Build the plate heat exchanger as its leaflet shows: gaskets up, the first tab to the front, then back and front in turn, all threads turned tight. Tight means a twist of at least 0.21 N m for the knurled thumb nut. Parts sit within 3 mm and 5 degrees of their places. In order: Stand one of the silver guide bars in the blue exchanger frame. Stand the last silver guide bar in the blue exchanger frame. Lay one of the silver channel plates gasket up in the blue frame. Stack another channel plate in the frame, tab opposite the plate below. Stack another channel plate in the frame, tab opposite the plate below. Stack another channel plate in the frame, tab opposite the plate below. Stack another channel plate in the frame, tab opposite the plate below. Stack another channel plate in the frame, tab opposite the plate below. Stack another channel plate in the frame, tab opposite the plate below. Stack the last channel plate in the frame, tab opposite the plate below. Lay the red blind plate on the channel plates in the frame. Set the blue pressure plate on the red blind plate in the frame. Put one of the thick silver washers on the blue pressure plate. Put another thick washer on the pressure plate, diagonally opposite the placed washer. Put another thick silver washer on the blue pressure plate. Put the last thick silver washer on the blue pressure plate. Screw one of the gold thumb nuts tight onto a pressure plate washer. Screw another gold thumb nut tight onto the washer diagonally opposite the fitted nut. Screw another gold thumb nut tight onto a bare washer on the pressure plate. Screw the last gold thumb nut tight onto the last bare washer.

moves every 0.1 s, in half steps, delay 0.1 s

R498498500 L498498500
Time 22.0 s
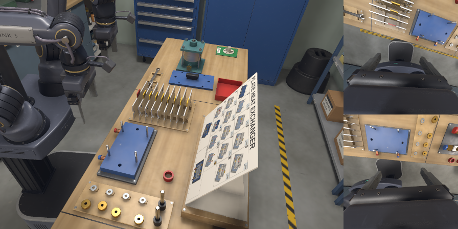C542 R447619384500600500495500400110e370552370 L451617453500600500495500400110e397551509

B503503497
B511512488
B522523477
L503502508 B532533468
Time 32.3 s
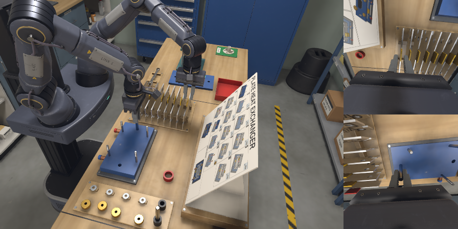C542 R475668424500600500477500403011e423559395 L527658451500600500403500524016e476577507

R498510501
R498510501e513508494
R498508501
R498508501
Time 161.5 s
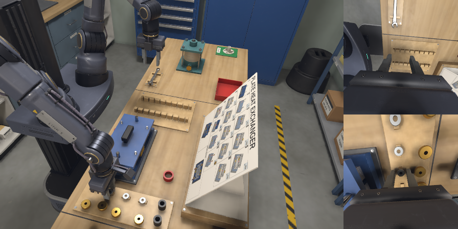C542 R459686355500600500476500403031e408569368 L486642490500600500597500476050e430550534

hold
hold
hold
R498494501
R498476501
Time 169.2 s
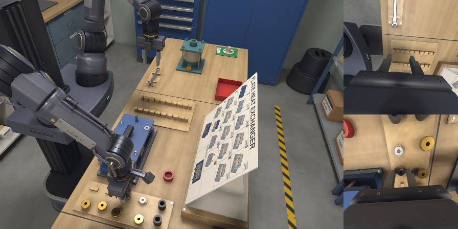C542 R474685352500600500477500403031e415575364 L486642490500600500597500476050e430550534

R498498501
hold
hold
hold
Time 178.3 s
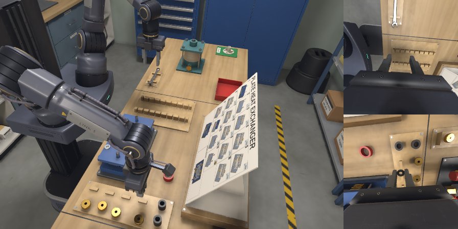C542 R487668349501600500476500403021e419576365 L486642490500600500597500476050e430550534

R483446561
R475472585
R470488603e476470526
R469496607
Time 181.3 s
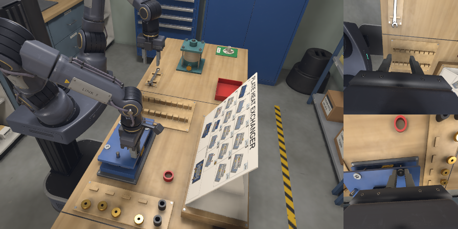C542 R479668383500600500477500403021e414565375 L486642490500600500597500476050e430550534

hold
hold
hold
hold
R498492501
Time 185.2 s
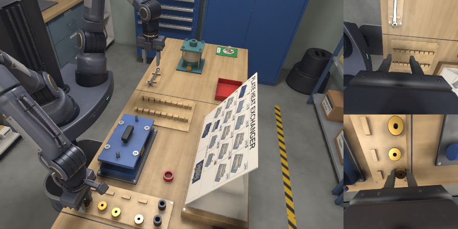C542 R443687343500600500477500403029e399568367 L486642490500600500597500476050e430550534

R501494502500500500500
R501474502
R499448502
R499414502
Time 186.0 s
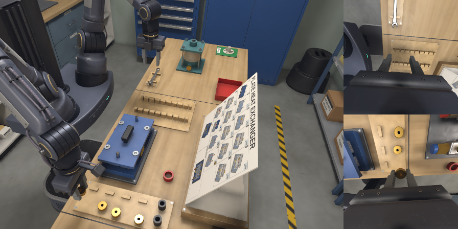C542 R443664344500600500482500402029e391558379 L486642490500600500597500476050e430550534

R510474549500412500500
R509492558500400500500
R509496560500394500500
R510498562500392500500
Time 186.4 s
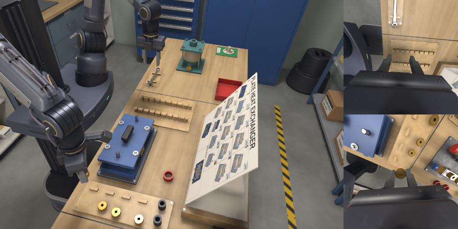C542 R446657355500600500549500413029e387555386 L486642490500600500597500477050e430550534

R510498562500392500500
R510498562500394500500
R510498562500392500500
R510498562500392500500
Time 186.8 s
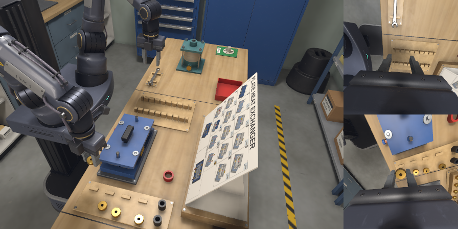C542 R448657366500600500593500464029e386554387 L486642490500600500597500476050e430550534

R510498562502394499500
R510498562502396499500
R510500562500394500500
R508504556500392500500
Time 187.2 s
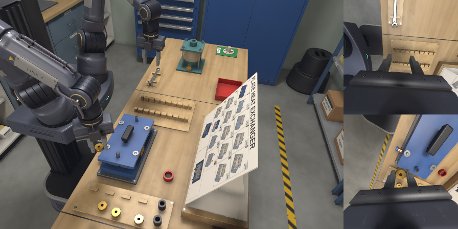C542 R451657381500600500587500550029e387554388 L486642490500600500597500476050e430550534

R505508546500396500500e509508483
R503518530500404500500
R500526515500420500500
R500524506502450499500
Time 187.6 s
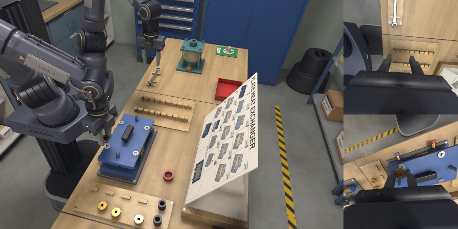C542 R453659389500600499538501592029e389555385 L486642490500600500597500476050e430550534

R499516502502478499500
hold
hold
hold
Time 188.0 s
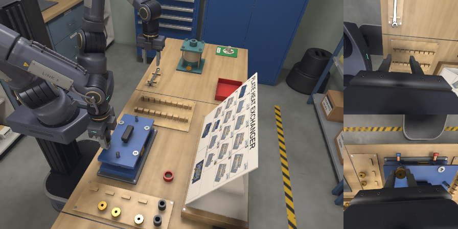C542 R453663389500600501515499599029e391557382 L486642490500600500597500476050e430550534

R501500502498500499500
R501502502
R500506500
R500508500
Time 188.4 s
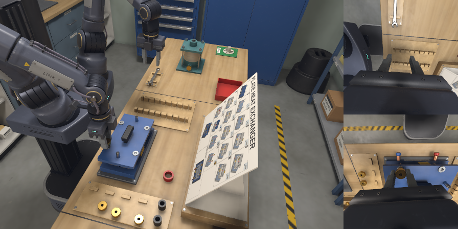C542 R453664389500600499515500599029e392557381 L486642490500600500597500476050e430550534

R498510501
R498510501
hold
R498498501
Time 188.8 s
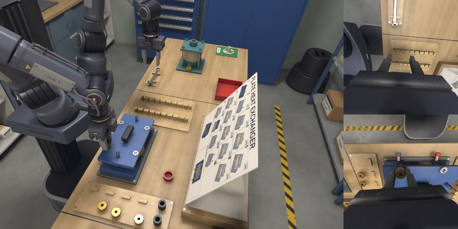C542 R453665389501600500515500599029e392558380 L486642490500600500597500476050e430550534

hold
hold
hold
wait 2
R499498502498548501500
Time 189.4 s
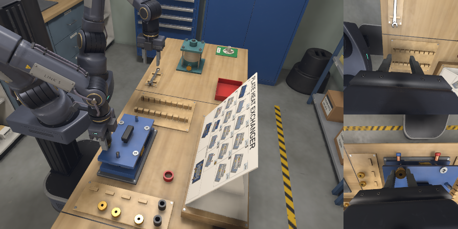C542 R453665389501600500515500599029e392558380 L486642490500600500597500477050e430550534

R499498502500594500500
R499500502500614500500
R499500502500614500500
R499500502500614500500
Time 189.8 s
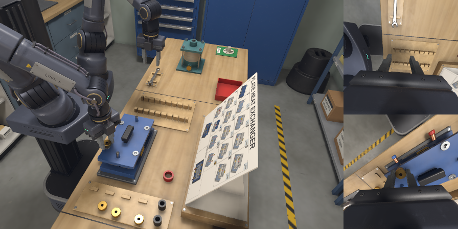C542 R453665389500600499572500570029e393557381 L486642490500600500597500476050e430550534

R499500502500616500500
R499500502500616500500
R499500502499618498500
R499500502499616498500
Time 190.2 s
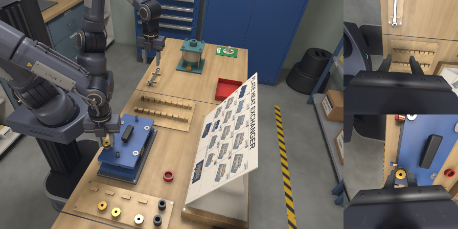C542 R453665389500600499600500493029e394556383 L486642490500600500597500476050e430550534

R499500502499616498500
R499500502499616498500
R501500502499618498500
R501500502499616498500
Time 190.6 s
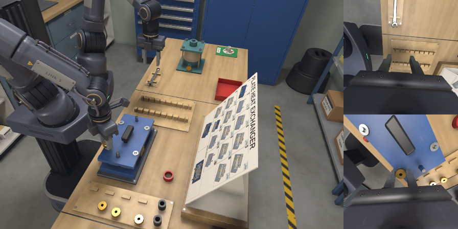C542 R453666389499600500552500415029e394556385 L486642490500600500597500476050e430550534

R501500502498618499500
R501500502498618499500
R501500502498616499500
R501500502498614499500
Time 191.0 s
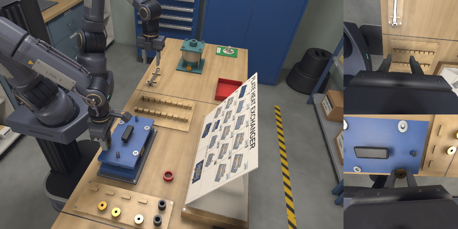C542 R453666389499600500480500402029e395555386 L486642490500600500597500476050e430550534

R501500502498616499500
R501500502498614499500
R501500502498618499500
R501500502498618499500e499500498
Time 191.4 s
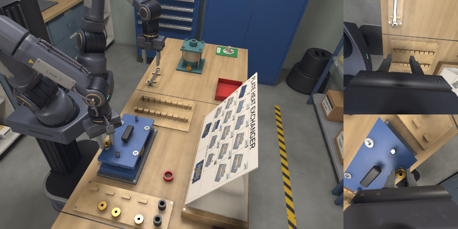C542 R453666389500600500413500450029e395555387 L486642490500600500597500476050e430550534

R500500500498614499500
R500500500499616498500
R500500500499616498500
R501500502499618498500
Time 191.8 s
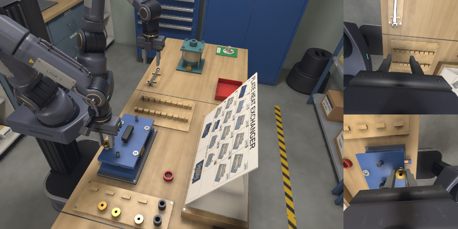C542 R453666389500600500405500531029e395554387 L486642490500600500597500477050e430550534

R499500502499618498500
R499500502498616499500
R499500502498606499510
R499500502499568498500
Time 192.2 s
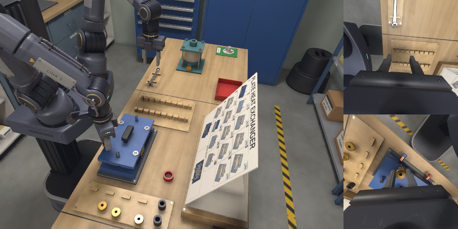C542 R453666389499600500461500592029e396554389 L486642490500600500597500476050e430550534

R499500502499526498500
hold
R498500501498492499500
R498498499500452500500
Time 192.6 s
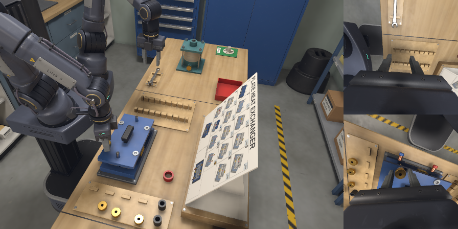C542 R453666389500600500480500598039e396554389 L486642490500600500597500477050e430550534

R498498501500410500500
R498498501500388500500
R498498501500384500500
R498498501500382500500
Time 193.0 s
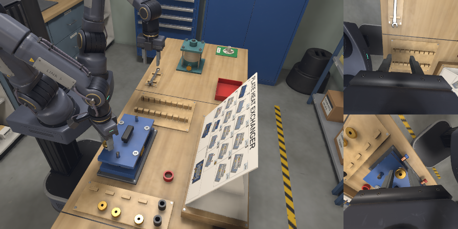C542 R453666389500600499426500567039e396554389 L486642490500600500597500476050e430550534

R500500500500384500500
R498500501500384500500
R498498501501382502500
R499498502499384502500
